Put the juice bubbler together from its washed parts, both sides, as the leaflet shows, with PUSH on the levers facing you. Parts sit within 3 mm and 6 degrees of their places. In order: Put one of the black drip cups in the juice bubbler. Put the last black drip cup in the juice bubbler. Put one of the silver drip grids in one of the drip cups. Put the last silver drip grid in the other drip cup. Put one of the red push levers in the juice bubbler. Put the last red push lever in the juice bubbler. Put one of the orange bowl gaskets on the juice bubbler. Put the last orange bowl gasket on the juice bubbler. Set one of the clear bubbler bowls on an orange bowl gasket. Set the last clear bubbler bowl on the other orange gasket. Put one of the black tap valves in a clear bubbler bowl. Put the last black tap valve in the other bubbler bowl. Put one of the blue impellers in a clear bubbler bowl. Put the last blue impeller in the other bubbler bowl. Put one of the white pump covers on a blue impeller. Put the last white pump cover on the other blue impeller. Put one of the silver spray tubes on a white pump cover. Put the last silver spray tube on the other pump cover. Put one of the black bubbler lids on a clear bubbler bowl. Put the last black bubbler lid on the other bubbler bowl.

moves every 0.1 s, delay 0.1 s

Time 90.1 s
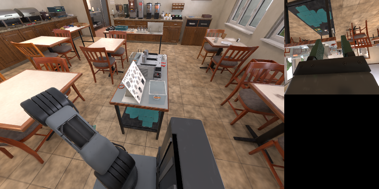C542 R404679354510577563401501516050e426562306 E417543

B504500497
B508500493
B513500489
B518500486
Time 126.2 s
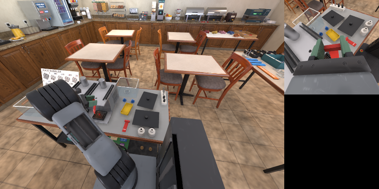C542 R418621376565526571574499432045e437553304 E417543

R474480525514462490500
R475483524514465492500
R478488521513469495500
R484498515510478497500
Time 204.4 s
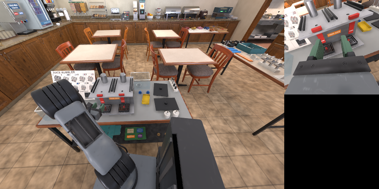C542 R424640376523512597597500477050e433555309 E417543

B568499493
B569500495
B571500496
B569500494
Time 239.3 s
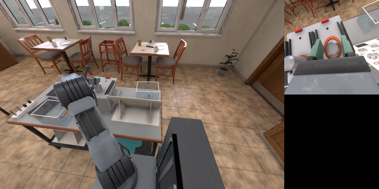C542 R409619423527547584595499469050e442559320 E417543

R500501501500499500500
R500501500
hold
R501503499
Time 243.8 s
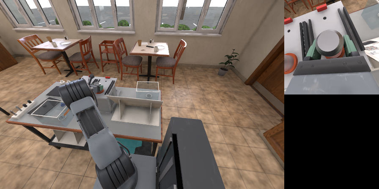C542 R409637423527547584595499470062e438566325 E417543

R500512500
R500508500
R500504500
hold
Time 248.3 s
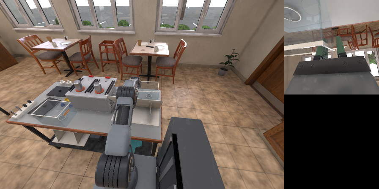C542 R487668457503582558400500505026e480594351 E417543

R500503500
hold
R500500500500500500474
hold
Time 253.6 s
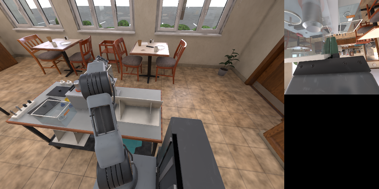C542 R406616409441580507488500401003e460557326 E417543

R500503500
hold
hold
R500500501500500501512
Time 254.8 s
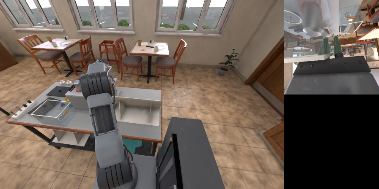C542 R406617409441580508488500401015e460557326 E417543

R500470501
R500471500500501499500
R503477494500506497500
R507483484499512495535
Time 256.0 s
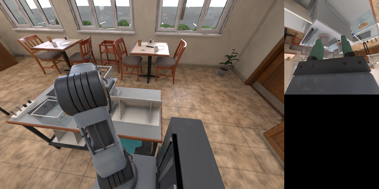C542 R422621382480595524423500436050e465541298 E417543

R519546471491524495500
R518544477492522496500
R514536484494518498500
R510525489496512499500
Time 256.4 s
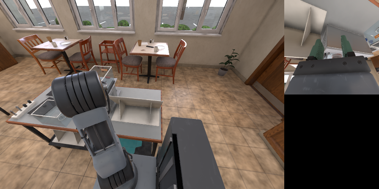C542 R431641370494598516406500466050e463542300 E417543

R505513494498506499500
R501504499
R500500500
R500500500500500500500
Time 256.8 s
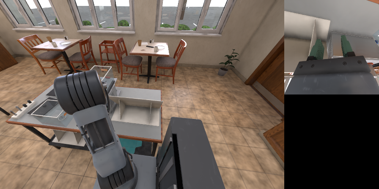C542 R432646368496599515404500474050e463542302 E417543

B499500501
B495500509
B489500520
B486500525
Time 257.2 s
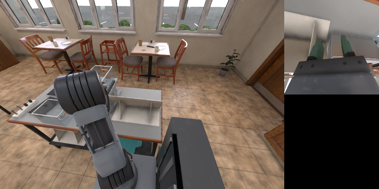C542 R432646368496599515403500474050e463542302 E417543

B491500517
B500500505
B509500498
B517500497
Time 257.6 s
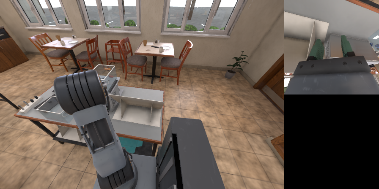C542 R432646368496599515404500474050e463542302 E417543

B524500497
R499500500 B531500496
B538500495
B545500495
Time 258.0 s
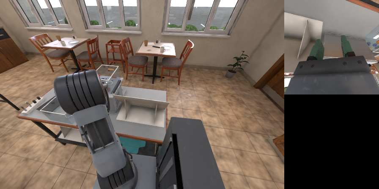C542 R432646368496599515404500474050e465542301 E417543

B551500495
B556500495
B560499494
B564499493
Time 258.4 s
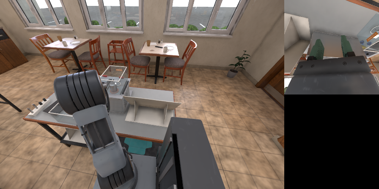C542 R432646368496599515404500474050e463542302 E417543

B567499495
B570500496
B572500495
B572499493
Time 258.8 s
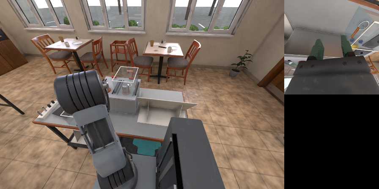C542 R432646368496599515404500474050e467542301 E417543

B572499492
B571499494
B569500496
B567500495
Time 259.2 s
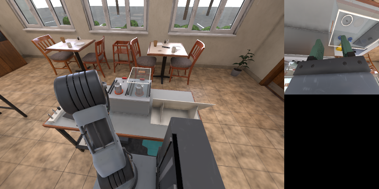C542 R432646368496599515404500474050e463542302 E417543

B563500495
B559499494
B554500495
B549500496
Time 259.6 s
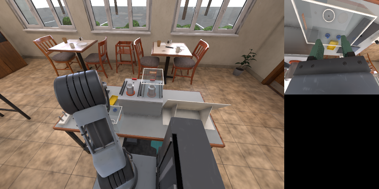C542 R432646368496599515404500474050e463542302 E417543

B543500497
B536500496
B529500497
B522500498
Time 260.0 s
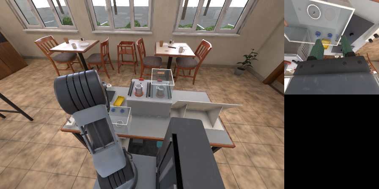C542 R432646368496599515404500474050e463542302 E417543

B515500498
hold
hold
hold
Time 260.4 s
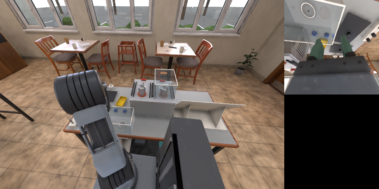C542 R432646368496599515404500474050e462542302 E417543

hold
hold
hold
hold
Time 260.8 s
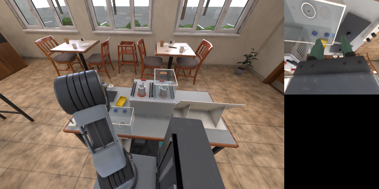C542 R432646368496599515404500474050e463542302 E417543

hold
R499499501499502500476
R497499502498505499500
R495502504496509499500
R494506505494513499500
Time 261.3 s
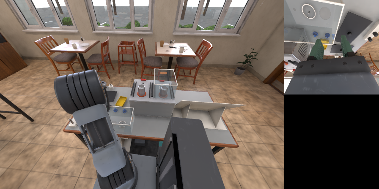C542 R431646369498599512402501481050e462543304 E417543

R493507505494515500500
R492508505494514500500
R493514505494513500500
R494520504495511500500
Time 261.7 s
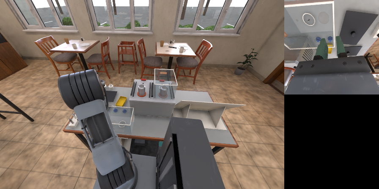C542 R428651371500600501400500504026e458547311 E417543

R496522502497508500500
R498520501
R499513500
R500504500
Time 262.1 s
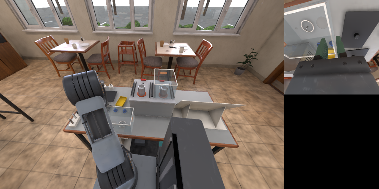C542 R427658372501600500400501509026e455551316 E417543

hold
hold
R500509501499501501500
R500518501
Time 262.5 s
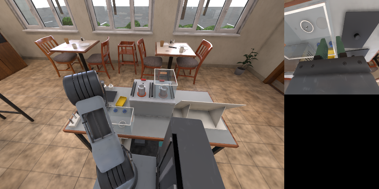C542 R427659372500600499400500510026e455551317 E417543

R500524501
R500524500
R500521500
R500516500
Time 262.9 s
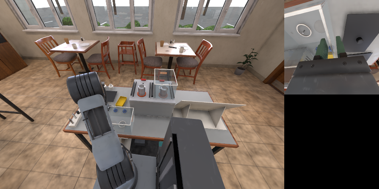C542 R427670372500600499401500510026e452556322 E417543

R500508500
hold
R500500500
R500500500500500500474
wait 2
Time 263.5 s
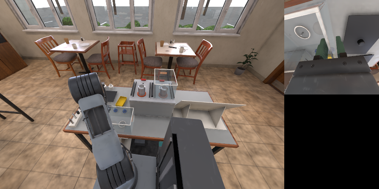C542 R427672372500600499401500510026e452557323 E417543

hold
hold
hold
hold
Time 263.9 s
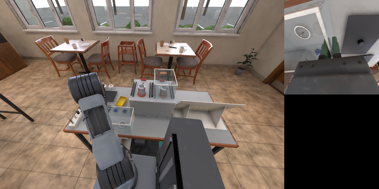C542 R427671372500600499401500510003e452557323 E417543

hold
R500496500
R500490500
R500484500
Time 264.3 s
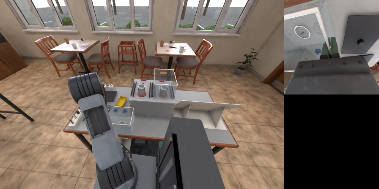C542 R427670372498600499401498510003e453556322 E417543

R501484499
R500487500
R500493500
hold
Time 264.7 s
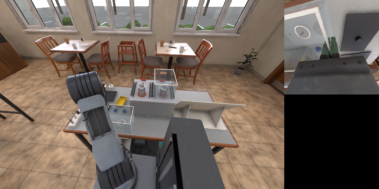C542 R427665372498600499401498510003e454554320 E417543

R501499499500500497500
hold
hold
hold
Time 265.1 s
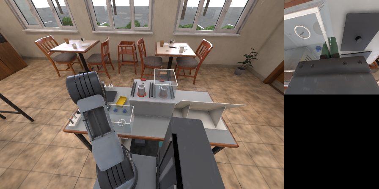C542 R427665372499600499401499510003e454554320 E417543

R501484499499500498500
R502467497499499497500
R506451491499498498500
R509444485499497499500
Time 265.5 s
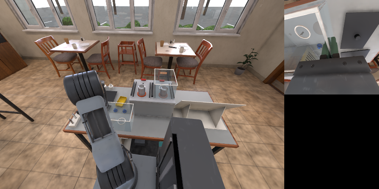C542 R428653370501600498400501509008e457549313 E417543

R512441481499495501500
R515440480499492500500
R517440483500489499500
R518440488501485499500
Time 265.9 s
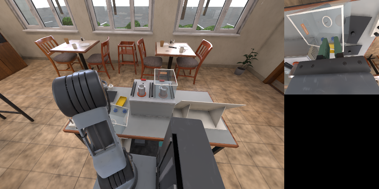C542 R435624362500600498400500495002e466540295 E417543

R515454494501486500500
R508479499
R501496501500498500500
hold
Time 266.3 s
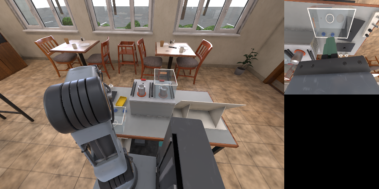C542 R438615361499600499401499485000e470538287 E417543

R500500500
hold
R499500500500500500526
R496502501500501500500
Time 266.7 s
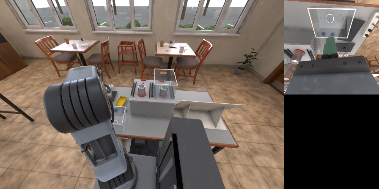C542 R438615361499600499401499485000e470538288 E417543

R491505503500502500500
R484516507500503500500
R477528510500504501500
R472536512500505502500
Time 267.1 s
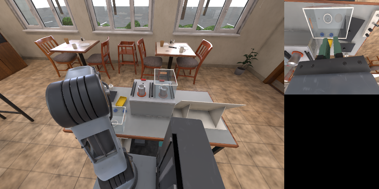C542 R431622364499600499401499489023e466539294 E417543

R470537512500506502500
R471538511500506502500
R472539510500506502500
R473539509501506502500
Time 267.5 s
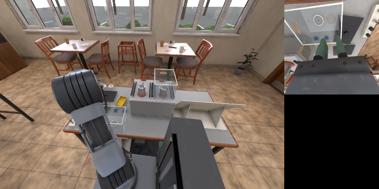C542 R417641369497600499400497499026e457545306 E417543

R475538508501505502500
R482534505501504501500
R491527503501502501500
R496515501
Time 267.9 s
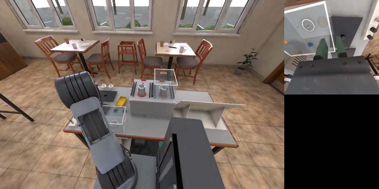C542 R411654371496600500400496504026e450552315 E417543

R499505500
hold
hold
R500509500
R500519500500501500500
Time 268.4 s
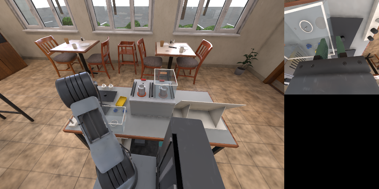C542 R411655371495600501400495504026e449553316 E417543

R500524500
R500524500
R500521500
R500516500
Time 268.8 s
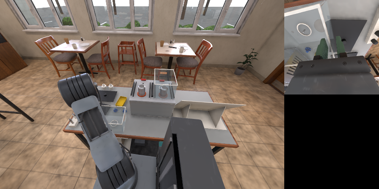C542 R411666371495600500400495505026e447557320 E417543

R500509500
hold
hold
R500500500500500500474
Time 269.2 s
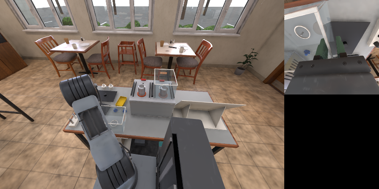C542 R411669371495600500400495505026e446558321 E417543

hold
hold
hold
hold
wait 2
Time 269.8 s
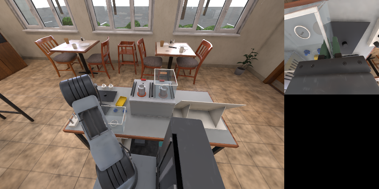C542 R411669371495600500400495505003e446558321 E417543

hold
R500498500
R500492500
R500486500
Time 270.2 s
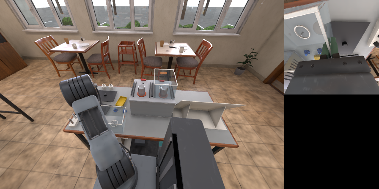C542 R411668371494600500400494505003e447558320 E417543

R501483500
R501484500
R500490500
hold
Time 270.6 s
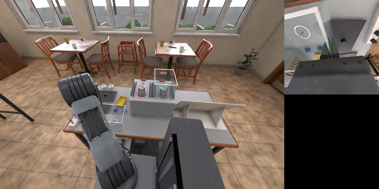C542 R411662371494600501400494505003e448555318 E417543

hold
R501499499500500497500
hold
hold
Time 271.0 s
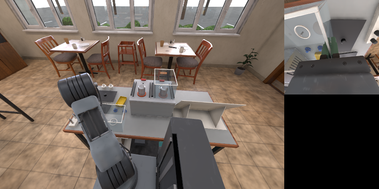C542 R411662371495600501400495505003e448555318 E417543

R501483500500499498500
R502466501500497498500
R503449503501493498500
R506440504501490499500
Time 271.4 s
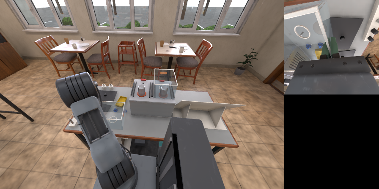C542 R412647372495600501400496497003e451551313 E417543

R510434507501487499500
R514434508501484499500
R520437509501482498500
R526440510501482498500
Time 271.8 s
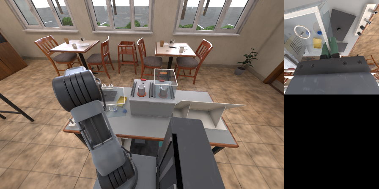C542 R417622375495600500403495476003e459544305 E417543

R534443511501482498500
R540447512501481498500
R546453512500480497500
R551459514500479497500
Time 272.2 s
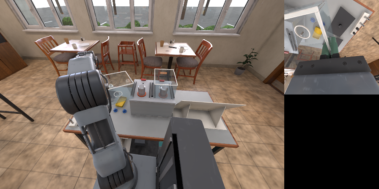C542 R433600379495600499414495449003e466542301 E417543

R556470516500478497500
R561480518501476496500
R563493520501475496500
R564502521501475496500
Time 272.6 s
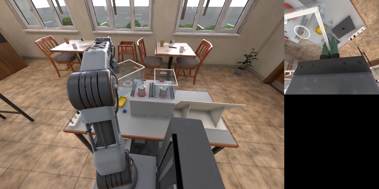C542 R459591387497600497438496421003e471542304 E417543

R564506522502474497500
R563506521502474497500
R560505519502475497500
R554506518502478498500
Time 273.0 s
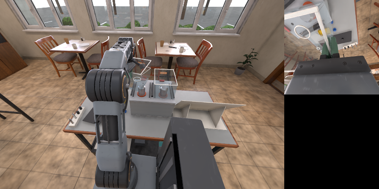C542 R485594395500600497474497403003e478546312 E417543

R540509513503484498500
R524511508503491498500
R510507504502496499500
hold
